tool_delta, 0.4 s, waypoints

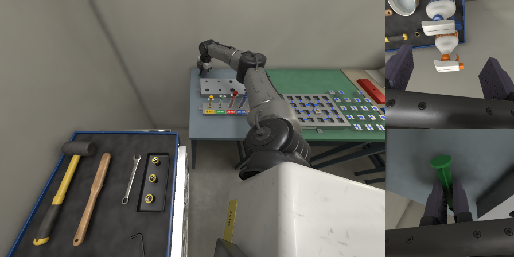R 71 570 782, -7 99 10, 59 12 -80, 12. L -325 106 -343, 0 100 0, -32 0 -95, 94. Base. Head -71 60. Camera 605, 0 86 51, 100 0 0

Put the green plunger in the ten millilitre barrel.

R548538495500507559495 L500500500 B500500500 E501500
